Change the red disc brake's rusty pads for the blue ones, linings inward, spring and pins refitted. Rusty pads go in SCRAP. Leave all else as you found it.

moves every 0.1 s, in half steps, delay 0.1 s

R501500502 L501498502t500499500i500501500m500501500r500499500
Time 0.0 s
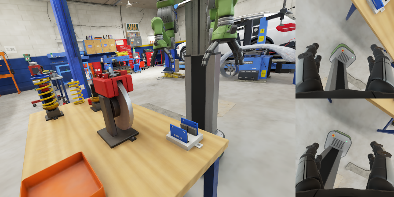C519 R523520499504599490408507538126t518426647i518574647m482574647r482426647e549488569 L581520407493600495401494514126t518574647i518426647m482426647r482574647e608488478

R501498494t500506500i500494500m500494500r500506500 L499500496492500496500t500494500i500506500m500506500r500494500
R504496485497498499500t500512500i500489500m500489500r500511500 L494502485483502490500t500488500i500512500m500512500r500488500
R506490467493498500500t500511500i500489500m500489500r500511500 L486500468463500481500t500489500i500512500m500512500r500488500
R509486448489496502500t500509499i500489499m500489499r500511499 L475496452441494477500t500491500i500511500m500511500r500489500
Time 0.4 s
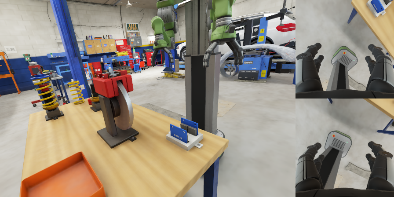C519 R524519496504599489408508537114t518435647i518565647m482565647r482435647e549488568 L580521405498599487401500515115t518565647i518435647m482435647r482565647e608490478

R510482440489496502500t500506500i500489500m500489500r500511500 L467494445427484482500t500494500i500511500m500511500r500489500
R511482442489496502500t500505500i500489500m500489500r500511500 L466492446422474492500t500495500i500511500m500511500r500489500
R511482444489496502500t500506500i500488500m500488500r500512500 L471492450422470507500t500495500i500511500m500511500r500489500
R511484449491498504500t500507500i500489500m500489500r500511500 L476494454420472518500t500493500i500511500m500511500r500489500
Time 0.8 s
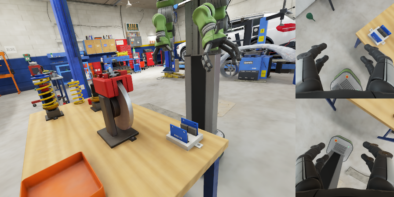C519 R525516484503598482406509534093t518443647i518552647m482552647r482448647e545490561 L574519392513580441401514496093t518557647i518448647m482448647r482552647e608503482

R510484450491498504500t500508500i500489500m500489500r500511500 L479494451419482523500t500492500i500511500m500511500r500489500
R510484450491496504500t500508500i500488500m500488500r500512500e492496467 L482492449419496523500t500491500i500512500m500512500r500488500e524524525
R510484447492496503500t500508500i500488500m500488500r500512500e496492483 L482492449422516514500t500491500i500512500m500512500r500488500e543524546
R512484446492498503500t500509500i500488500m500488500r500512500 L485496452427538499500t500491500i500512500m500512500r500488500
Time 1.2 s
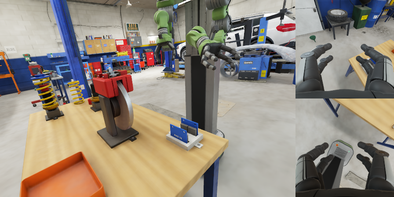C519 R527513473501597477405508532070t518453647i518539647m482539647r482461647e543491553 L570516380512540409402493484070t518547647i518461647m482461647r482539647e614511489

R512484446492498503500t500509500i500488500m500488500r500512500e493506454 L486498461438550479500t500492500i500512500m500512500r500488500e525510534
R510484450492496503500t500511500i500488500m500488500r500512500 L489498469448554463500t500490500i500513500m500513500r500487500
R509486453492496503500t500512500i500489500m500489500r500511500 L493502476456552450500t500488500i500513500m500513500r500487500
R507486457492498503500t500512500i500494500m500494500r500506500 L499500481461548442500t500488500i500506500m500506500r500494500
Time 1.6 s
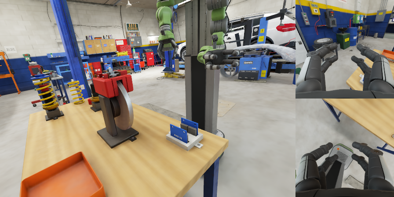C519 R529510461499596473405507529044t518465647i518525647m482525647r482475647e542490544 L566514372481500402402510519044t518536647i518475647m482475647r482525647e619514498

R508486458494498502500t500512500i500496500m500496500r500504500 L503490483463546438500t500487500i500506500m500506500r500494500
R509486460495498503500t500505499i500492498m500492498r500508498 L507482486463548438500t500490499i500502499m500502499r500498499
R510486454495498503500t500515494i500476490m500476490r500524490 L508474490470554441500t500490497i500517494m500517494r500483494
R511484449492496503500t500504500i500501500m500501500r500499500 L510470493480560446500t500497500i500501500m500501500r500499500
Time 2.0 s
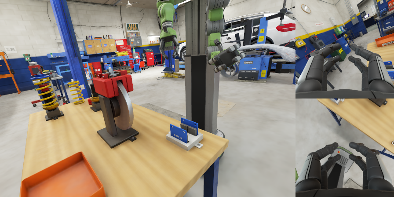C519 R531508452497595469404506528024t518477646i518517646m482517646r482483646e542489537 L564512369447491416427556540023t518521647i518482647m482482647r482518647e614514498

R512482446492496503500t500508498i500493497m500493497r500507497 L513470498504562452500t500496499i500505499m500505499r500495499
R511482444493498504500t500496503i500513504m500512504r500488504 L515470504528558459500t500487495i500515493m500515493r500485493
R512482446493498504500i500508503 L517470510553546464500t500499500i500496501m500496501r500504501
R511482449493498504500i500509503 L516470513569530470500t500503502
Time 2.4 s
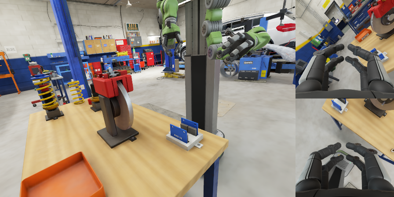C519 R533504440496594466403505526014t518483645i518513644m482513644r482487644e542487528 L565507370418517445470568567000t518511643i518495642m482494643r482506643e612512482

R511482452493498504500 L515468514578512469500
R510482450494498506500 L508466516580500468500i500494502
R508482444494496506500 L505460518574494460500
R511480434493496504500 L506454523567494450500
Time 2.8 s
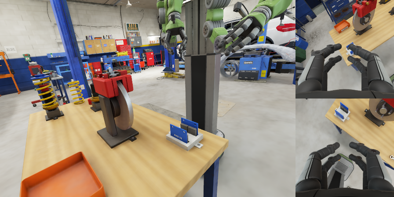C519 R535501428493592463403502524023t518480647i518519647m482519646r482481646e543484519 L568502373423557472486527595017t518517647i518484646m482484646r482516646e613501463

R512480436493496504500 L507456524551498451500
R510482450 L507464522531504460500
R508488473497498502500 L506476515515506475500
R504492492 L504486509504504488500
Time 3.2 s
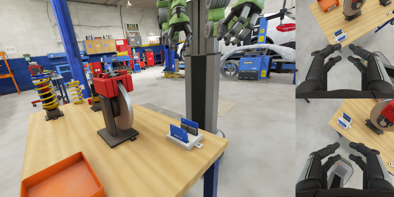C519 R537498416491591460402500522023t518480647i518519647m482519646r482481646e544479509 L570496378445583494490500599018t518517647i518484647m482484646r482516646e609481450

L502496506501502497500
L501498504
hold
hold
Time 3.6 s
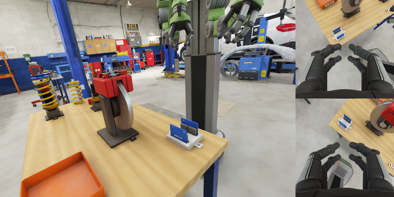C519 R537497415491591459402500521023t518480647i518519647m482519646r482481646e544479508 L570495378447585496491500600018t518517647i518484647m482484646r482516646e608478449

hold
L499498506
R499498506
hold
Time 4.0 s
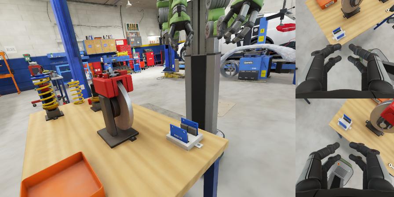C519 R537497415491591459402500521023t518480647i518519647m482519646r482481646e544479508 L570495378447585496491499600018t518517647i518484647m482484646r482516646e608478449

hold
hold
B500501499
B502505493
B505513481
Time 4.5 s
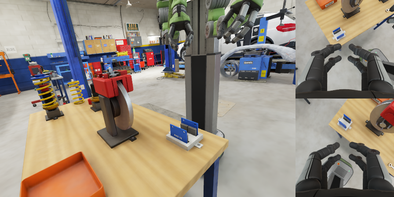C519 R537497415491591459402500521023t518480647i518519647m482519646r482481646e544479508 L570495378447585496491500600018t518517647i518484647m482484646r482516646e608478449

B509522468
B513531456
R501502494500500500500 B517538445
R502502496 L502502496 B520544435
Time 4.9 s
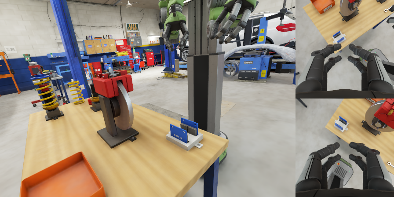C519 R530497413488591460404500529023t518480647i518519647m482519646r482481646e545479503 L560494374447585500499500600018t518517647i518484647m482484646r482516646e604478440

B523549428
B524552424
B525554421
B526554420
